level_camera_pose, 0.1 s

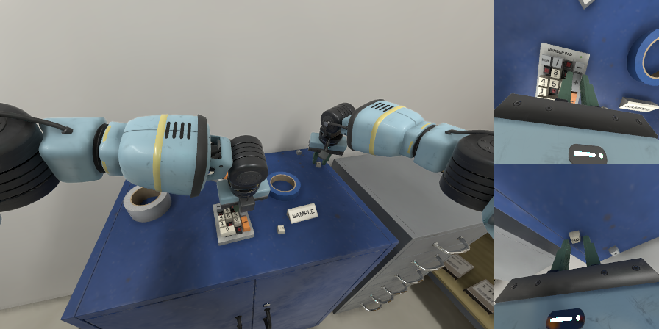R 275 415 555, 7 95 29, -97 -1 25, 25. L -16 395 319, -7 96 28, 97 0 26, 16. Base. Camera 437, 0 62 79, 100 0 0
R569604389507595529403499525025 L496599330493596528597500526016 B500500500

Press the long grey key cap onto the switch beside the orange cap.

R569604389507595529403499525014 L496599330493596528597500526031
